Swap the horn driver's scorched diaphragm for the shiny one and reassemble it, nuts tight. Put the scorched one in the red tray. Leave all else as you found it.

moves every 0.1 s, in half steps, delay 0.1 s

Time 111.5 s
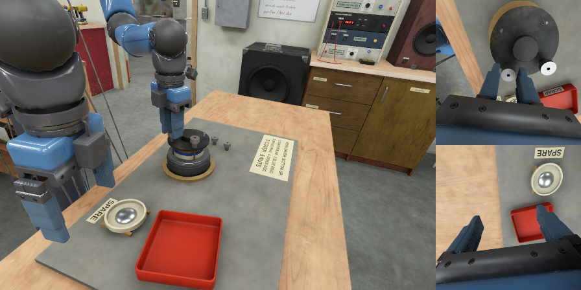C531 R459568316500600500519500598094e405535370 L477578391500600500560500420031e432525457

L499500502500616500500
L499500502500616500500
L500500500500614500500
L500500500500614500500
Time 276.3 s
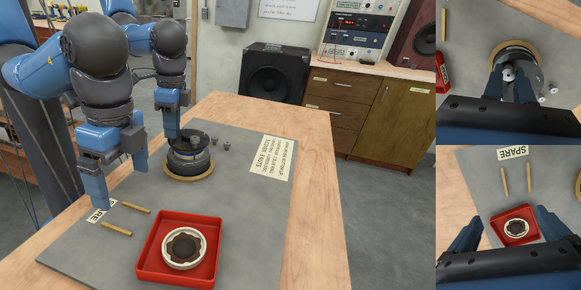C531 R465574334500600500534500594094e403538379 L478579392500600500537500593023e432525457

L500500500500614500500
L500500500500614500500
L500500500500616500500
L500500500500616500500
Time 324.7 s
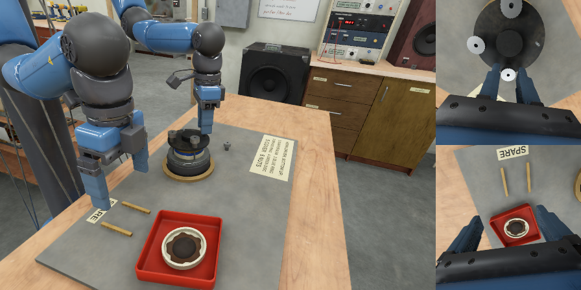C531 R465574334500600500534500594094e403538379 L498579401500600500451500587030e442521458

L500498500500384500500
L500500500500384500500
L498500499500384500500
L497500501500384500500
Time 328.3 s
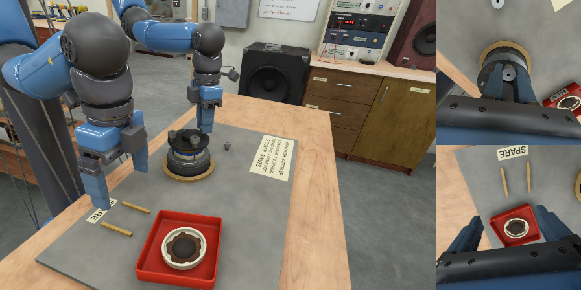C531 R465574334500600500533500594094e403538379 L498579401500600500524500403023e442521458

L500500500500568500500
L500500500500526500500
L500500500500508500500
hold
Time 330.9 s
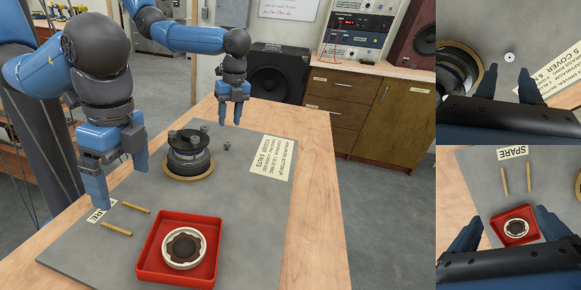C531 R465574334500600500534500594094e403538379 L517586422500600500590500545038e451520466

L500552500500400500500
L500538500500418500500
L500522500500438500500
L500510500500466500500
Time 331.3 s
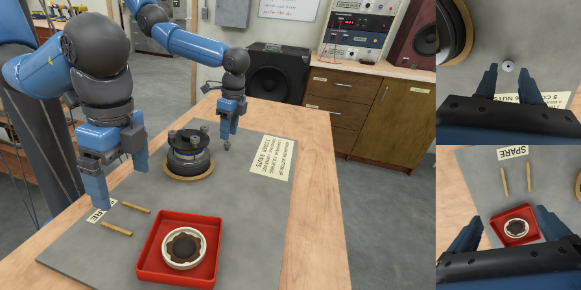C531 R465574334500600500534500594094e403538379 L517595422500600500545500589038e452518465

L498502499500488500500
hold
hold
hold
L499508502
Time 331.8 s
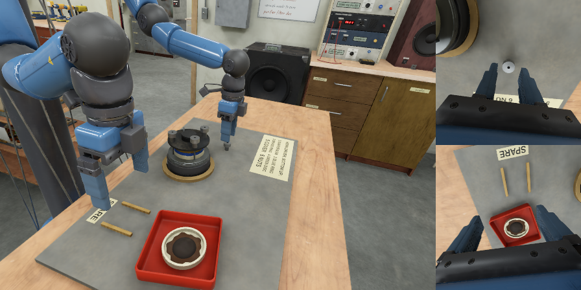C531 R465574334500600500534500594094e403538379 L517595422500600500540500591038e452518465

L499516502
L500522500
L500526500
L500522500
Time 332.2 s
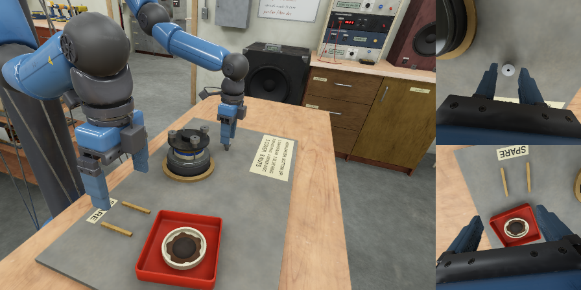C531 R465574334500600500534500594094e403538379 L517600422500600500541500591038e454517464

L500514500
L500508500
hold
hold
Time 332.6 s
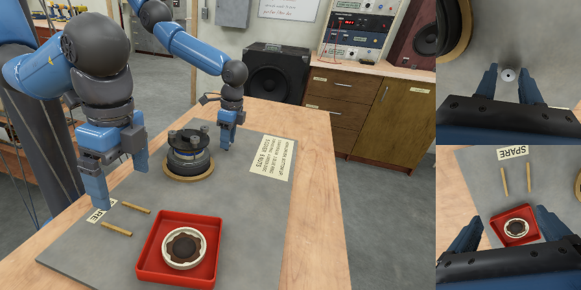C531 R465574334500600500534500594094e403538379 L517603422500600500541500591038e455515464

L500498500500500500462
hold
hold
hold
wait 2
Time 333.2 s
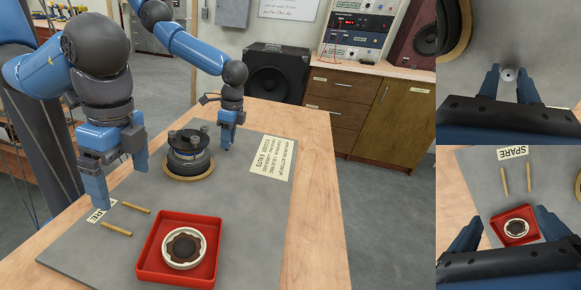C531 R465574334500600500534500594094e403538379 L517602422500600500541500591023e455515464

hold
hold
L500488500
L500472500
L499452502500496500500
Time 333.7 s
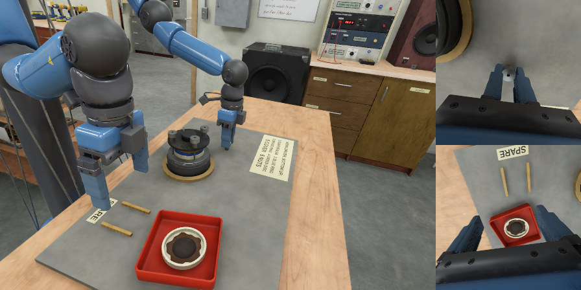C531 R465574334500600500534500594094e403538379 L517601422500600500541500591023e454517464

L497436501500484500500
L496428500500450500500
L490428497500416500500
L480432491502400501500
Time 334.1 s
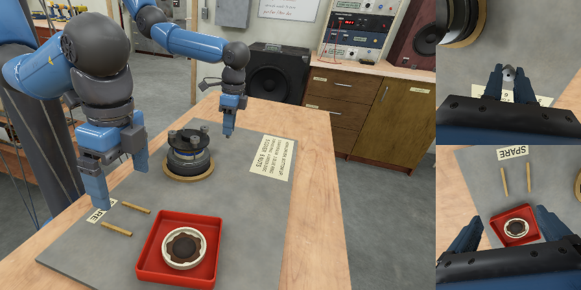C531 R465574334500600500534500594094e403538379 L516586422501600499514500599023e450521467

L467438486501394503500
L454454480499392502500
L442470476500392500500
L437482473500394500500
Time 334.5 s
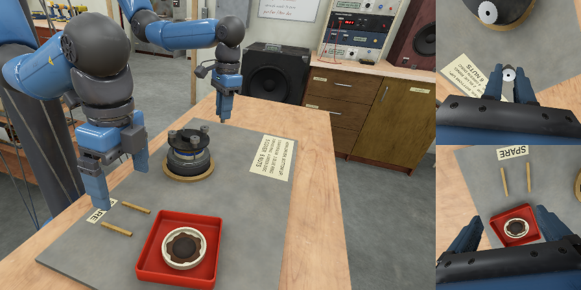C531 R465574334500600500534500594094e403538379 L508574418500600500438500578023e444524466

L435492472500396500500
L435498472499396502500
L436500470499396502500
L438502471500398500500
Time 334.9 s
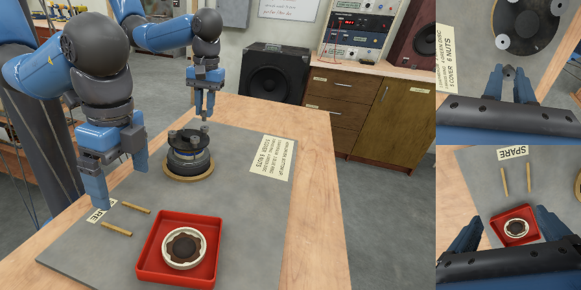C531 R465574334500600500534500594094e403538379 L494573412500600500400500509023e436528466

L442502476500404500500
L461506484499432502500
L482512492499468502500
L495512497500490500500
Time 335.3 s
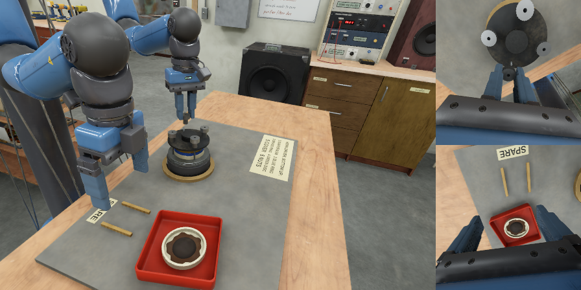C531 R465574334500600500534500594094e403538379 L483574407500600500412500452023e431530466

L500506500500498500500
hold
hold
hold
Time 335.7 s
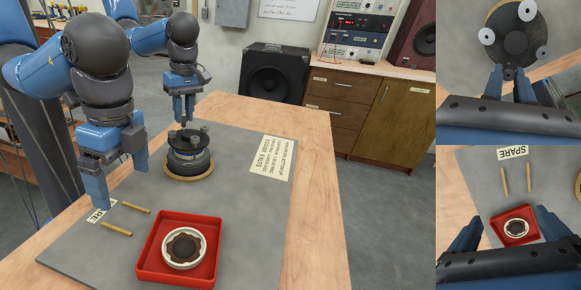C531 R465574334500600500534500594094e403538379 L483575407500600500414500450023e431530466

L500502500
L500506500
L500508500
L500508500
hold
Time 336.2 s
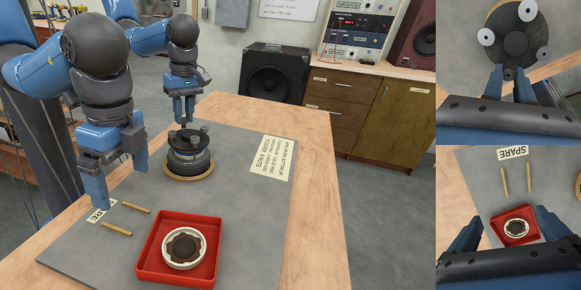C531 R465574334500600500534500594094e403538379 L483576407500600500414500450023e431530466

L500502500
hold
hold
hold
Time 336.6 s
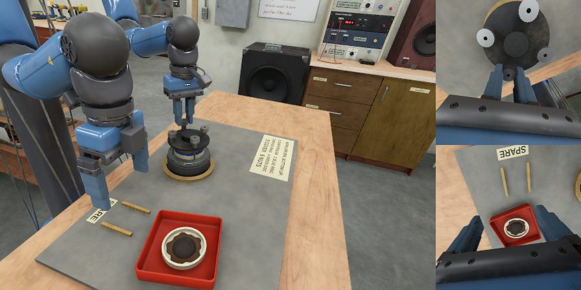C531 R465574334500600500534500594094e403538379 L483577407500600500413500450023e431530466

L500504500
L499510502500508500500
L499508502500548500500
L500504500500592500500
L500502500500612500500
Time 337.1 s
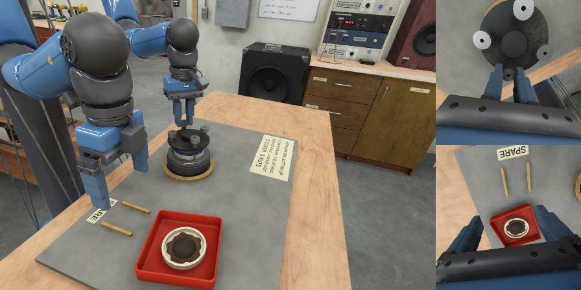C531 R465574334500600500534500594094e403538379 L483578407500600500404500473023e431530466

L500502500500618500500
L500502500500618500500
L500502500500616500500
L502502501501616498500
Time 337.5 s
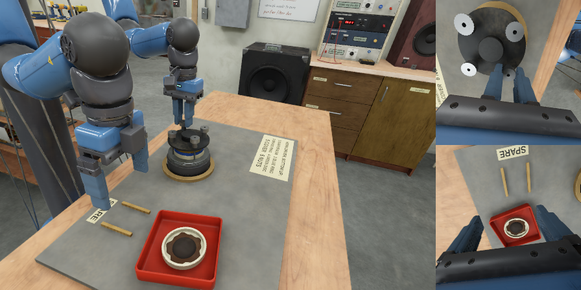C531 R465574334500600500534500594094e403538379 L483578407500600500419500558023e431530466

L502502501501616498500
L502502501500616500500
L500502500500616500500
L500502500501618498500
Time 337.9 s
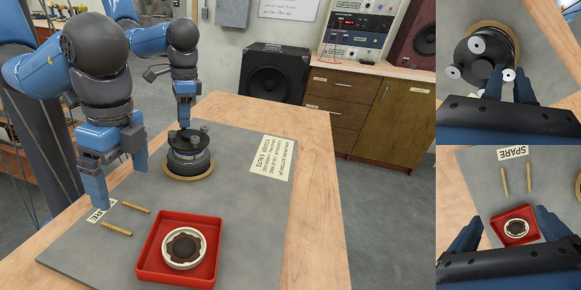C531 R465574334500600500534500594094e403538379 L483578407500600500494500600023e431530466

L500502500500618500500
L502502501500616500500
L500502500500616500500
L500500500500616500500
